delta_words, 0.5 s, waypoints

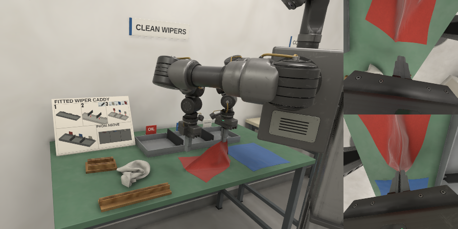R 299 453 1136, 0 100 0, -59 0 81, 2. L 102 452 994, 0 100 0, 58 0 -81, 0. Base. Camera 583, 2 28 96, 100 -6 0

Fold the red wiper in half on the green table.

R right 0 tipaway 0 close 2 L right 5 down 27 away 16 tipaway 0 open 40 B500500500
